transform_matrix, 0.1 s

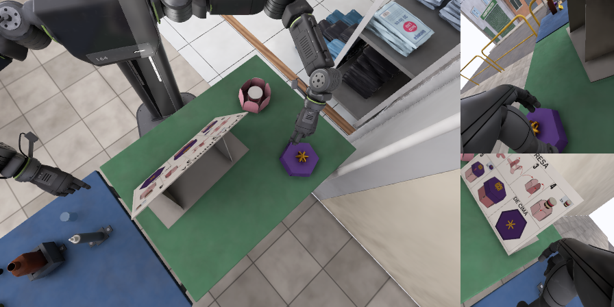R 475 -217 963, 0 0 -100, 64 77 0, 45, tips 13 0 101, 13 79 102, 5 37 62, -8 34 56, -18 33 50. L 477 500 919, -1 -2 -100, -84 54 0, 61, tips 13 -2 105, 20 -76 106, 6 -77 105, -8 -34 55, -18 -33 50. Base. Camera 706 186 1652, -27 10 -96, 26 96 2
right matrix: -0.768 0.640 -0.002 0.475 0.640 0.768 -0.001 -0.217 0.001 -0.002 -1.000 0.963; gripper: 0.045; thumb: 0.013 0.000 0.101; index: 0.013 0.079 0.102; middle: 0.005 0.037 0.062; ring: -0.008 0.034 0.056; little: -0.018 0.033 0.050
left matrix: -0.539 -0.842 -0.012 0.477 -0.842 0.539 -0.016 0.500 0.020 0.001 -1.000 0.919; gripper: 0.061; thumb: 0.013 -0.002 0.105; index: 0.020 -0.076 0.106; middle: 0.006 -0.077 0.105; ring: -0.008 -0.034 0.055; little: -0.018 -0.033 0.050
base: 0.000 0.000 0.000

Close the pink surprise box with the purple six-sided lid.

right matrix: -0.768 0.640 -0.001 0.475 0.640 0.768 0.000 -0.217 0.001 -0.001 -1.000 0.963
left matrix: -0.417 -0.909 0.000 0.530 -0.909 0.417 -0.002 0.517 0.002 -0.001 -1.000 0.914; gripper: 0.062; index: 0.020 -0.076 0.105; middle: 0.005 -0.077 0.105; ring: -0.008 -0.033 0.055; little: -0.018 -0.033 0.051
